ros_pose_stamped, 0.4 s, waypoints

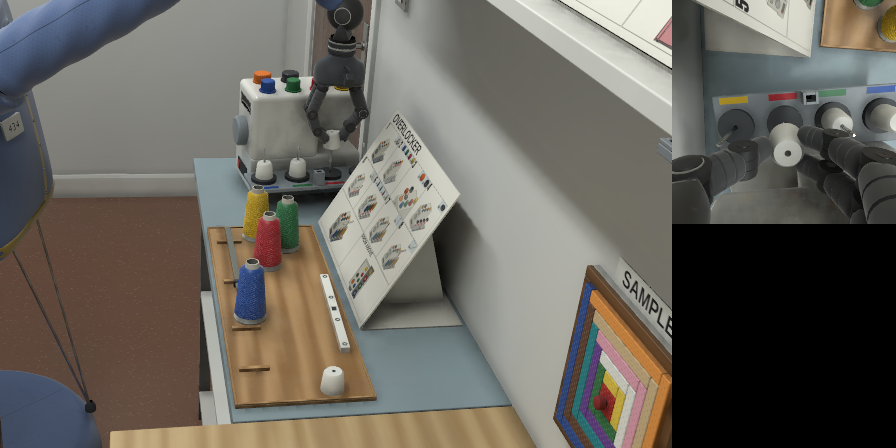R 780 181 170, -1 -1 -100, -97 -22 2, 22, tips 0 -22 176, 15 22 178, -15 22 178. Base. Camera 786 -1751 905, 1 90 -45, 100 3 8
pose: {position: {x: 0.7803, y: 0.1807, z: 0.1702}, orientation: {x: 0.783, y: -0.623, z: -0.004, w: 0.007}}
gripper: {position: 0.0216}
thumb: {thumb_x: 0.0000, thumb_y: -0.0220, thumb_z: 0.1761}
index: {index_x: 0.0152, index_y: 0.0220, index_z: 0.1777}
middle: {middle_x: -0.0152, middle_y: 0.0221, middle_z: 0.1779}
base: {forward: 0.0000, left: 0.0000, turn_left: 0.000}

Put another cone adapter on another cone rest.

pose: {position: {x: 0.7806, y: 0.1802, z: 0.1654}, orientation: {x: 0.782, y: -0.623, z: -0.003, w: 0.006}}
gripper: {position: 0.0061}
thumb: {thumb_x: 0.0000, thumb_y: -0.0163, thumb_z: 0.1743}
index: {index_x: 0.0152, index_y: 0.0183, index_z: 0.1767}
middle: {middle_x: -0.0152, middle_y: 0.0179, middle_z: 0.1767}
base: {forward: -0.0001, left: -0.0001, turn_left: 0.000}
